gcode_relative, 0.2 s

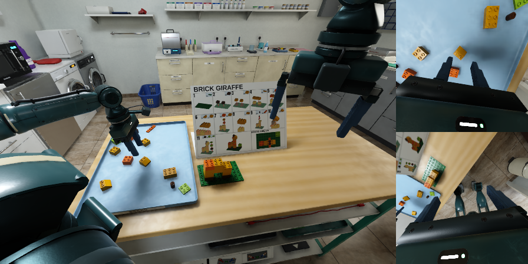R 444 6 316, 0 0 -100, 0 -100 0, 110. L 341 469 94, 11 -14 -98, -83 -55 -1, 43. Base. Camera 103 47 482, 68 43 -59, 54 -84 0

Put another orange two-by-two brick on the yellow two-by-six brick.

T2 G91 G1 X-13.3 Y33.6 Z-11.4 A-1.0 B-0.6 C-0.9 S43.5
